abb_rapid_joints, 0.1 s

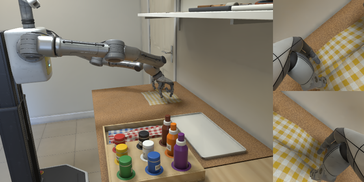R joints 83 22 -98 39 -104 43 -127, 829 -61 44, -2 0 -100, 100 -7 -2, 28, tips 13 19 134, 16 81 135, 7 47 80, -11 43 71. L joints 59 23 -54 59 37 -58 43, 841 128 41, -3 0 -100, -100 9 3, 23, tips 14 -23 134, 17 -77 135, 7 -47 80, -11 -44 71. Torso joints 734. Base. Camera 298 -1429 568, 22 92 -32, 97 -25 -4
T_ROB_R: MoveAbsJ [82.8,21.6,-97.7,39.2,-103.6,43.0,-127.2], vmax, fine, tool0;
T_ROB_R: g_MoveTo 28.3;
T_ROB_R: Set_thumb [13.4,19.2,134.0];
T_ROB_R: Set_index [16.4,80.6,135.3];
T_ROB_R: Set_middle [6.6,47.0,79.9];
T_ROB_R: Set_ring [-10.7,43.5,71.0];
T_ROB_L: MoveAbsJ [59.0,22.9,-54.2,58.9,36.6,-57.9,42.9], vmax, fine, tool0;
T_ROB_L: g_MoveTo 22.8;
T_ROB_L: Set_thumb [14.1,-23.2,133.6];
T_ROB_L: Set_index [16.9,-77.4,134.8];
T_ROB_L: Set_middle [6.6,-47.0,79.7];
T_ROB_L: Set_ring [-10.9,-43.6,70.8];
Set_torso [734.5];
Set_base [0.0,0.0,0.0];

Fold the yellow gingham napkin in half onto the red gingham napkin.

T_ROB_R: MoveAbsJ [81.8,20.1,-97.1,35.6,-103.0,42.1,-129.5], vmax, fine, tool0;
T_ROB_R: g_MoveTo 19.3;
T_ROB_R: Set_thumb [14.4,28.2,133.0];
T_ROB_R: Set_index [17.4,71.6,134.3];
T_ROB_R: Set_middle [6.6,47.0,78.9];
T_ROB_R: Set_ring [-10.7,43.5,70.0];
T_ROB_L: MoveAbsJ [59.6,21.7,-54.5,55.8,36.5,-56.0,42.5], vmax, fine, tool0;
T_ROB_L: g_MoveTo 20.7;
T_ROB_L: Set_thumb [14.1,-26.2,133.6];
T_ROB_L: Set_index [16.9,-74.4,134.8];
T_ROB_L: Set_middle [7.6,-47.0,79.7];
T_ROB_L: Set_ring [-11.1,-43.5,71.3];
